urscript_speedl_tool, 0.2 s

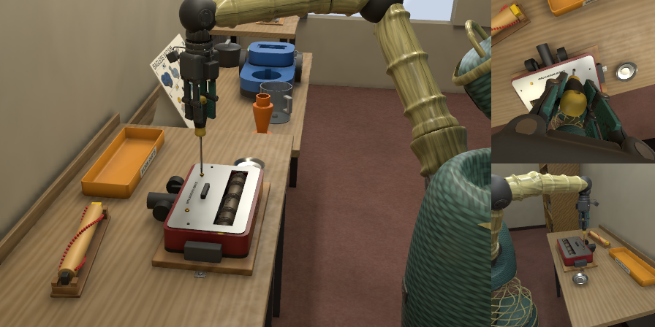R -99 534 1353, 0 100 -1, 68 1 74, 31. Camera 744, 1 44 90, 100 -2 0

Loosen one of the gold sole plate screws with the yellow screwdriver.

speedl(in_tool([0.006, -0.001, 0.002, -0.02, 0.02, 2.16]), a=5)
rq_move(207)
